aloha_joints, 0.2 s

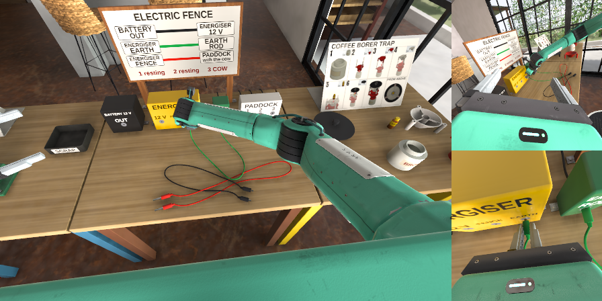R joints 64 0 -84 55 -148 64 67, 770 64 59, 58 -1 -82, -1 -100 1, 14. L joints -11 47 31 111 125 -67 97, 487 415 336, 54 -84 -7, -79 -47 -40, 110. Torso joints 709. Base. Camera 126 -6 692, 60 -7 -80, -11 -99 0
[-0.188, 0.812, 0.538, 1.940, 2.178, -1.164, 1.685, 1.00, 1.123, -0.006, -1.460, 0.966, -2.577, 1.115, 1.172, 0.12, 0.709, 0.000, 0.000, 0.000]

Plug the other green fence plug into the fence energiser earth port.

[-0.186, 0.813, 0.535, 1.936, 2.178, -1.164, 1.684, 1.00, 1.129, -0.022, -1.457, 0.919, -2.578, 1.082, 1.154, 0.00, 0.709, 0.000, 0.000, 0.000]
